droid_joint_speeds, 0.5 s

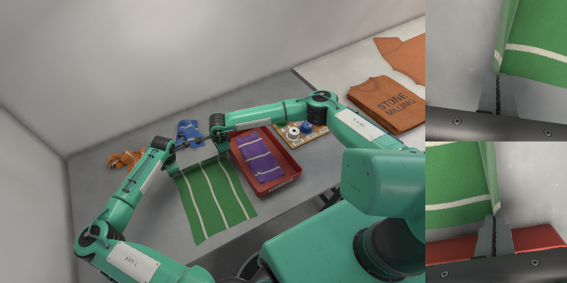R joints 78 9 -97 72 -100 78 -25, 636 30 59, 1 -1 -100, 100 2 1, 2. L joints 69 42 -83 87 75 -82 -45, 640 257 60, 1 0 -100, -100 0 -1, 2. Torso joints 691. Base. Camera 87 242 957, 56 -18 -80, -42 -90 -9

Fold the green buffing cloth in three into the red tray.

[0.01, 0.14, -0.03, 0.50, -0.07, 0.04, 0.37, 1.00, -0.06, 0.22, 0.01, 0.48, -0.05, -0.04, 0.25, 0.99, 0.000, 0.000, 0.000, 0.000]
